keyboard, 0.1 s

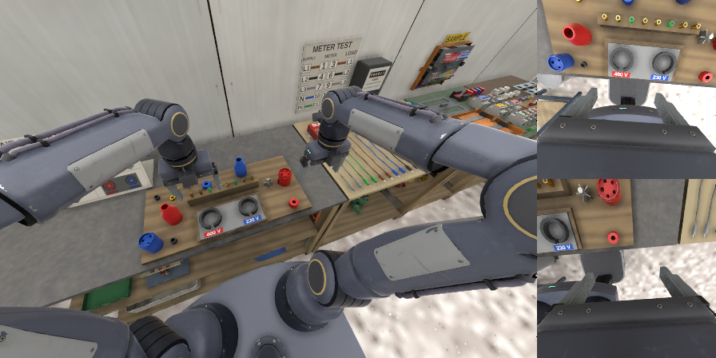R 159 427 363, 0 100 0, 94 0 34, 110. L -194 414 286, 0 100 0, 94 0 34, 96. Base. Camera 678, 0 78 62, 100 0 0

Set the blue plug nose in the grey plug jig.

L> a19 f11 s7 x26
